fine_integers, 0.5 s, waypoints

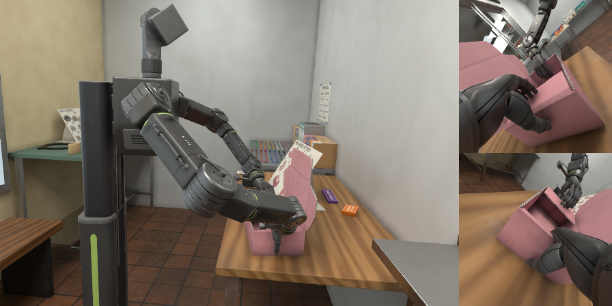R 467 -146 20, 1 6 -100, 3 100 6, 5, tips 13 33 104, 17 49 104, 3 51 104, -11 51 102, -24 52 92. L 464 90 79, 12 -39 -91, -23 88 -41, 57, tips 13 -5 105, 18 -75 105, 3 -74 105, -11 -75 102, -23 -76 91. Base. Camera 234 -1055 503, 8 98 -19, 100 -7 4
46730,-14554,2030,504,31279,990,528,1318,3254,10372,1747,4949,10445,331,5135,10407,-1071,5148,10176,-2370,5164,9224,46403,9047,7902,-3825,29825,-6395,5739,1286,-465,10489,1800,-7496,10533,311,-7432,10508,-1058,-7487,10219,-2318,-7637,9122,0,0,0

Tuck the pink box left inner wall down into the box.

46657,-14611,1799,557,31395,1085,0,1559,5092,9556,1777,4196,10155,344,4952,10301,-1026,5064,10109,-2316,4941,9104,46535,8375,5313,-890,31324,-447,5733,1298,-444,10487,1799,-7389,10534,322,-7398,10541,-1061,-7472,10218,-2356,-7656,9113,3,2,2
